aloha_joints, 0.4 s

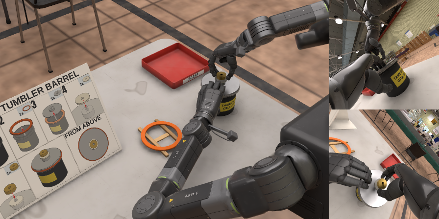R joints 125 44 -113 111 73 -55 58, 543 -137 143, 0 0 -100, 95 30 0, 32, tips 16 23 124, 24 71 125, 6 71 125, -10 43 56, -22 42 51. L joints 57 33 -70 108 -2 -8 55, 501 -82 85, 41 -69 -60, -29 52 -80, 60, tips 15 -9 125, 21 -84 125, 4 -85 125, -13 -85 122, -27 -87 109. Torso joints 167. Base. Camera -256 828 1062, 56 -50 -66, -66 -75 1
[0.992, 0.578, -1.215, 1.894, -0.034, -0.148, 0.960, 0.63, 0.015, -0.009, 0.125, 0.021, -0.084, 0.125, 0.004, -0.085, 0.125, -0.013, -0.085, 0.122, -0.027, -0.087, 0.109, 2.188, 0.766, -1.980, 1.938, 1.280, -0.955, 1.007, 0.34, 0.016, 0.023, 0.124, 0.024, 0.071, 0.125, 0.006, 0.071, 0.125, -0.010, 0.043, 0.056, -0.022, 0.042, 0.051, 0.167, 0.000, 0.000, 0.000]

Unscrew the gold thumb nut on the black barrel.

[1.010, 0.574, -1.264, 1.865, -0.014, -0.166, 0.963, 0.47, 0.015, -0.009, 0.125, 0.021, -0.075, 0.125, 0.005, -0.058, 0.119, -0.013, -0.085, 0.122, -0.027, -0.087, 0.109, 2.181, 0.493, -1.975, 1.847, 1.270, -1.501, 1.938, 0.39, 0.015, 0.020, 0.124, 0.024, 0.073, 0.125, 0.006, 0.073, 0.125, -0.010, 0.041, 0.060, -0.022, 0.041, 0.055, 0.168, 0.000, 0.000, 0.000]
